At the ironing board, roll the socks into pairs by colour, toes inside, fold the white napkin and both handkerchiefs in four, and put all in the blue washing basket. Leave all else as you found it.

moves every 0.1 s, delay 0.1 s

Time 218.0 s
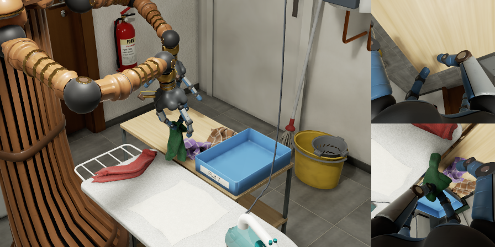C531 R481755679511599509575486565004t500497678i580500679m502521677r420500679e415671588 L477780790500600500450500414034t500527679i646500657m500473679r354500658e428687880

R494512496e498505499
R493515494500501500500
R492516493499500501500
R490516493499500502500
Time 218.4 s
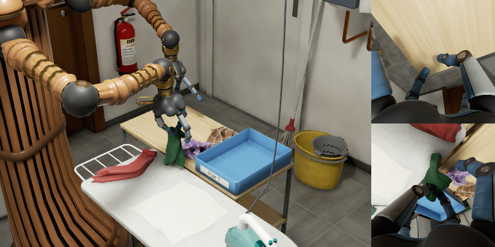C531 R479762677510599508575487565004t500497679i580500679m502521677r420500679e413674587 L476780790500600500450500414034t500527679i646500657m500473679r354500658e428688880

R490516492499500503500
R490516491498500503500
R490515491498500502500
R489515491498500502500e499503500
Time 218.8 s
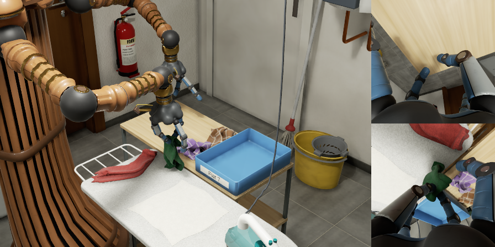C531 R475770673506600506576492565004t500497679i580500679m502521677r420500679e411678586 L477780790500600500450500414034t500527679i646500657m500473679r354500658e428688880

R489515491498500503500
R489515491498500503500
R488515490498500503500
R487514490498500503500
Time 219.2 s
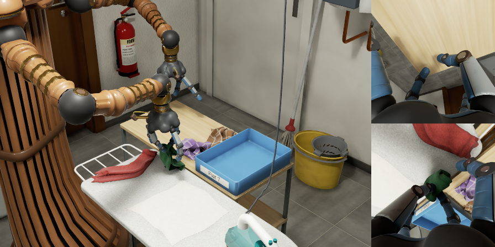C531 R470777670501600503576497565004t500497679i580500679m502521676r420500679e410680585 L477780790500600500450500414034t500527679i646500657m500473679r354500658e428688880

R486513489499500503500
R486513488499500502500
R486512488498500502500
R486512488498500503500e498501499
